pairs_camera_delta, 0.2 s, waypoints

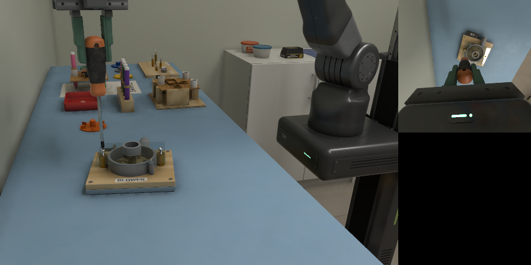R -177 -132 615, -2 93 37, 88 -16 44, 31. Base. Camera 1172, 3 -92 -38

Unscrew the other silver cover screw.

position x=+1 y=-1 z=-1 rotation rx=-0.7 ry=+24.0 rz=+9.9 grip=-10 | base forward=+0 left=+0 turn_left=+0.0
